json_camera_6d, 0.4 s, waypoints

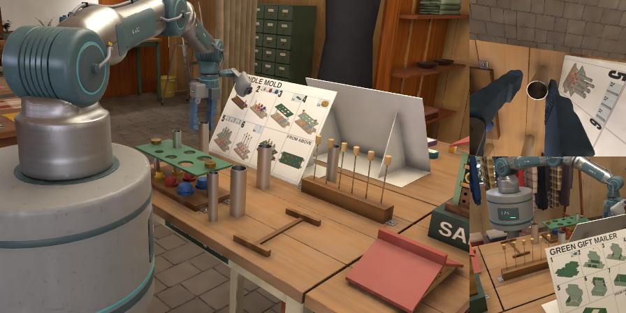R -88 -101 1523, -3 95 32, 83 -16 53, 45. Base. Camera 522, 3 -94 -33
{"arm": {"position": [-0.088, -0.101, 1.523], "rotation": [-0.551, -0.286, 0.784, 0.834, -0.156, 0.529], "gripper": 0.045}, "base": [0.000, 0.000, 0.000]}

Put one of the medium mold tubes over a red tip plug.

{"arm": {"position": [-0.088, -0.102, 1.523], "rotation": [-0.551, -0.289, 0.783, 0.834, -0.161, 0.528], "gripper": 0.022}, "base": [0.000, 0.000, 0.000]}
